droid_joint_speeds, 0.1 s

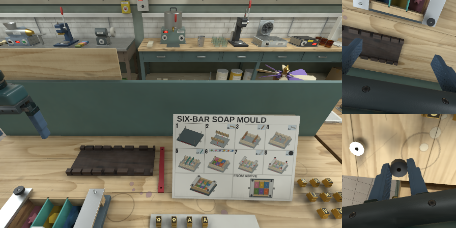R joints 87 76 -121 55 -69 63 -136, 374 -662 71, 0 1 -100, 94 33 0, 25. L joints 133 68 -125 104 -74 92 -149, 421 371 316, 1 0 -100, 0 100 0, 110. Torso joints 510. Base. Head 0 36. Camera 117 0 594, 81 0 -59, 0 -100 0

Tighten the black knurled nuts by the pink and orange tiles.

[0.49, 0.31, 0.18, 0.37, -0.51, 0.45, 0.21, 0.99, 0.00, 0.00, 0.00, 0.00, 0.00, 0.00, 0.00, 0.00, 0.000, 0.000, 0.000, 0.00, 0.00, 0.00]
